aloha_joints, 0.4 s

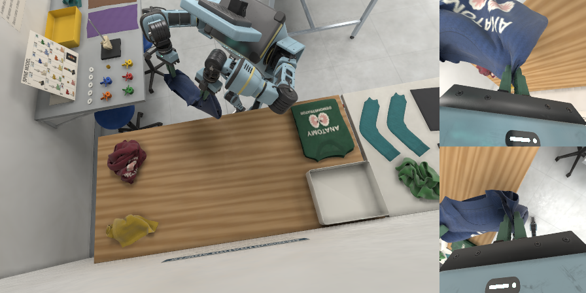R joints 140 28 -72 91 104 -104 -111, 502 -102 381, 21 17 -96, 0 -98 -18, 8. L joints 144 32 -76 98 101 -96 72, 500 103 383, 35 -19 -92, 1 98 -20, 8. Torso joints 393. Base. Camera 815 578 1270, -19 -27 -94, -65 75 -9
[2.514, 0.557, -1.324, 1.714, 1.771, -1.676, 1.260, 0.07, 2.448, 0.489, -1.249, 1.582, 1.818, -1.808, -1.932, 0.07, 0.393, 0.000, 0.000, 0.000]

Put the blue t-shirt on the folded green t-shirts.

[2.516, 0.563, -1.322, 1.720, 1.773, -1.678, 1.264, 0.04, 2.452, 0.485, -1.249, 1.583, 1.819, -1.810, -1.928, 0.05, 0.393, -0.010, 0.014, 0.047]
